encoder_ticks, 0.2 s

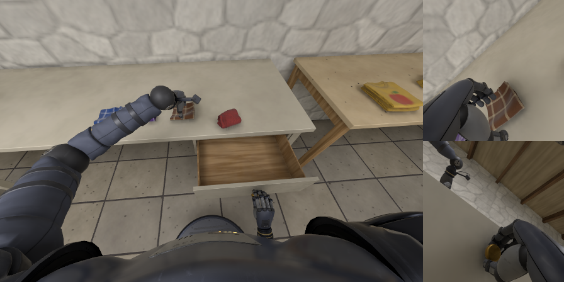R joints -17 30 -57 68 -128 -99 150, 279 -222 673, 99 0 -15, 15 0 99, 19, tips 16 30 124, 20 66 125, 4 63 124, -13 62 121, -28 64 109. L joints 59 29 -64 99 26 -76 56, 630 85 896, 17 -2 -99, -98 9 -17, 60, tips 15 -9 124, 21 -84 125, 4 -84 125, -13 -85 122, -27 -87 109. Torso joints 653. Base. Head -5 55. Camera 125 -7 1353, 57 -5 -82, -9 -100 0
1855,2387,1394,2820,595,919,3757,19,16,30,124,20,66,125,4,63,124,-13,62,121,-28,64,109,2723,2379,1324,3177,2347,1187,2684,60,15,-9,124,21,-84,125,4,-84,125,-13,-85,122,-27,-87,109,653,0,0,2048,1991,2673

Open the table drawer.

1832,2392,1387,2824,588,899,3753,4,19,60,110,20,49,119,4,58,122,-13,62,121,-28,64,109,2723,2381,1324,3183,2346,1184,2686,60,15,-10,124,21,-84,125,4,-84,125,-13,-85,122,-27,-87,109,653,0,0,2048,1991,2673
